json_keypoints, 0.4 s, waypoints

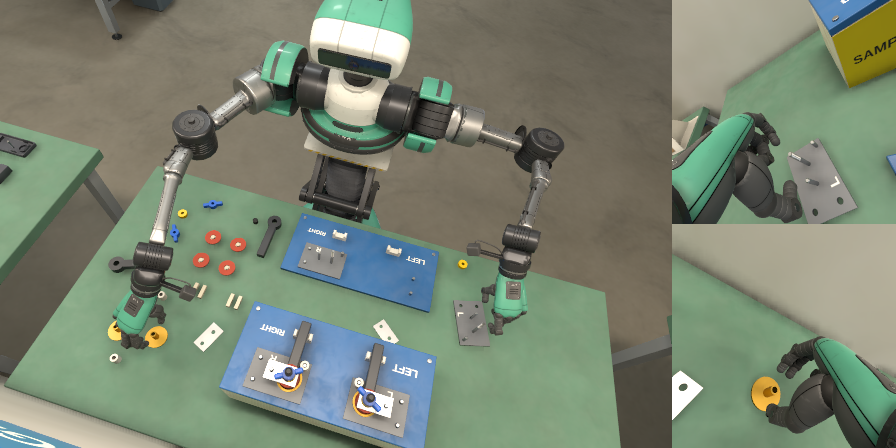R 758 -288 53, 1 0 -100, 97 -26 1, 42, tips 15 18 124, 23 75 125, 6 75 125, -10 40 66, -22 39 60. L 492 470 93, 1 -2 -100, -96 -28 -1, 32, tips 16 -15 108, 16 -79 108, 6 -44 74, -10 -41 66, -22 -39 59. Base. Camera 912 128 990, -52 -8 -85, -27 96 8
{"right": {"points": [757.0, -287.5, 172.8, 727.6, -279.9, 52.6, 787.8, -295.9, 53.0], "thumb": [15.1, 17.9, 124.4], "index": [23.5, 75.1, 125.0], "middle": [6.0, 75.4, 125.3], "ring": [-9.9, 40.3, 66.4], "little": [-21.6, 39.2, 59.6]}, "left": {"points": [490.0, 471.7, 213.4, 466.7, 462.7, 93.2, 516.5, 476.9, 93.6], "thumb": [15.6, -14.7, 108.0], "index": [15.7, -79.0, 108.1], "middle": [6.5, -43.9, 74.0], "ring": [-9.9, -40.7, 66.0], "little": [-21.6, -38.9, 59.5]}, "base": [0.0, 0.0, 0.000]}

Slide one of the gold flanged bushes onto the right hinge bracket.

{"right": {"points": [757.1, -287.9, 172.7, 727.8, -280.3, 52.6, 787.8, -296.2, 52.9], "thumb": [15.2, 17.7, 124.4], "index": [23.9, 74.6, 125.4], "middle": [6.0, 75.3, 125.4], "ring": [-10.7, 40.4, 66.0], "little": [-21.4, 39.2, 59.5]}, "left": {"points": [490.8, 474.5, 203.0, 467.1, 466.1, 82.8, 516.9, 479.7, 83.1], "index": [15.4, -79.6, 108.1], "middle": [6.5, -44.0, 73.7], "ring": [-9.9, -40.9, 65.6], "little": [-21.3, -38.8, 59.4]}}
